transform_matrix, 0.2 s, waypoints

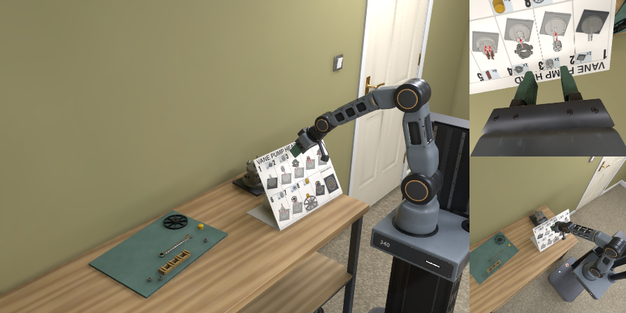R 103 -489 281, 6 -62 -78, 100 2 5, 42. Base. Camera 1538 514 1097, -65 -62 -43, -68 73 -2
matrix: 0.018 0.998 0.055 0.103 0.787 0.020 -0.617 -0.489 -0.617 0.055 -0.785 0.281; gripper: 0.042
base: 0.000 0.000 0.000

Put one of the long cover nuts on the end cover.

matrix: 0.018 0.998 0.054 0.103 0.787 0.019 -0.617 -0.489 -0.617 0.054 -0.785 0.281
base: 0.061 0.000 0.001
